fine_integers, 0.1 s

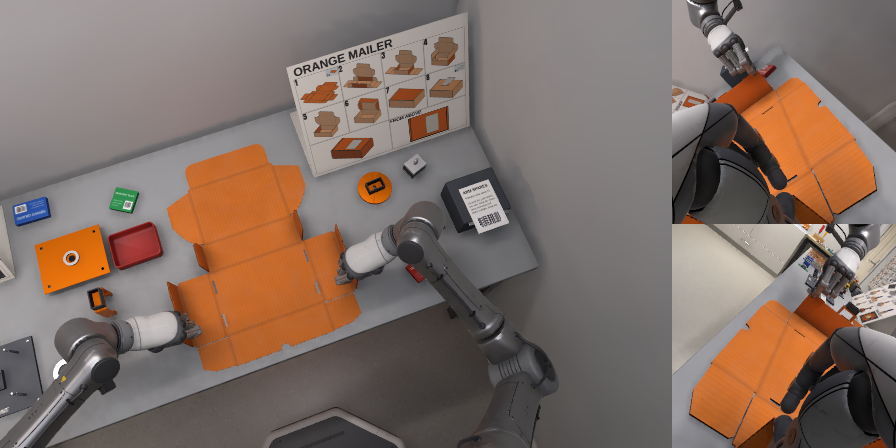R 501 -241 849, 0 16 -99, 1 99 16, 0, tips 19 45 117, 18 69 124, 7 47 80, -11 44 71. L 502 152 849, -1 -17 -99, 1 99 -17, 0, tips 19 -44 117, 18 -69 124, 7 -47 80, -11 -44 71. Base. Camera 241 -100 2099, 30 -11 -95, -34 -94 0
50126,-24095,84875,114,31301,2554,0,1922,4515,11734,1823,6938,12384,681,4725,8009,-1105,4382,7095,50208,15250,84906,-102,-31250,2620,0,1906,-4419,11739,1792,-6933,12386,670,-4669,7994,-1064,-4356,7128,0,0,0

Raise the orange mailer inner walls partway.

49837,-22865,85082,109,31292,2665,0,1922,4315,11934,1821,6920,12312,677,4715,7969,-1103,4382,7048,49947,13899,85110,-100,-31257,2722,0,1906,-4219,11939,1792,-7033,12386,664,-4691,8028,-1062,-4357,7138,-15,-3,1
